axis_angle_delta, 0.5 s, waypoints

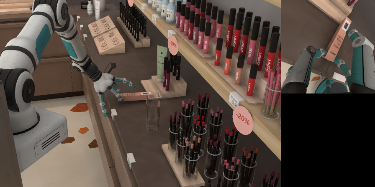R 736 92 30, 43 -47 -77, -87 -45 -22, 85, tips 0 -21 146, 80 -26 147, 12 17 147, -64 88 136, -106 -35 135. Camera -509 -744 874, 76 44 -48, 50 -86 1

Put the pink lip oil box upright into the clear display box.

position: 1.4 -1.6 5.8; rotation: -0.35 0.89 -0.29 0.1; gripper: 7.0; thumb: 0.0 0.2 -0.1; index: 0.0 0.0 0.0; middle: -0.2 -0.4 -0.2; ring: 0.0 0.0 0.0; little: 0.0 0.0 0.0
